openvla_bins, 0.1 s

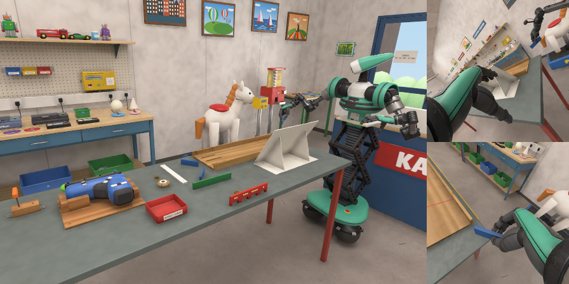R 590 -198 2242, -16 99 0, -91 -15 38, 6, tips 15 35 124, 24 56 125, 6 55 125, -10 43 56, -22 41 51. L 986 -84 1674, -52 68 52, 72 68 -17, 96, tips 15 12 123, 21 -106 124, 4 -106 125, -13 -107 122, -28 -104 102. Base. Camera 697, 2 -94 -33

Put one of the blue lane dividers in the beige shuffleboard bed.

128 128 128 128 128 128 0 128 128 128 128 128 128 128 128 128 128 128 128 128 128 128 128 128 128 128 128 128 255 128 128 128 128 128 128 128 128 128 128 128 128 128 128 128 129 105 134
